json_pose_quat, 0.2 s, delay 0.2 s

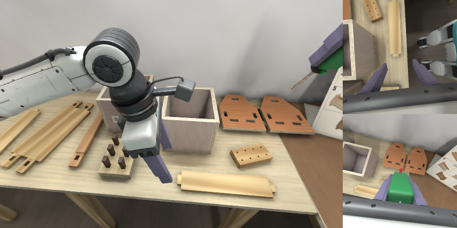R 482 -330 347, 39 1 -92, 0 -100 -1, 42. L 362 12 151, 0 -25 -97, -100 -1 0, 78. Base. Head 0 43. Camera 153 -1 496, 73 0 -68, 0 -100 0
{"right": {"position": [0.482, -0.330, 0.347], "rotation": [0.003, -0.980, -0.001, -0.198], "gripper": 0.042}, "left": {"position": [0.362, 0.012, 0.151], "rotation": [0.089, 0.704, -0.699, 0.086], "gripper": 0.078}, "base": [0.000, 0.000, 0.000], "head": [0.001, 0.751]}

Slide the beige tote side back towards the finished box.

{"right": {"position": [0.482, -0.329, 0.348], "gripper": 0.032}, "base": [0.000, 0.000, 0.148], "head": [0.003, 0.751]}
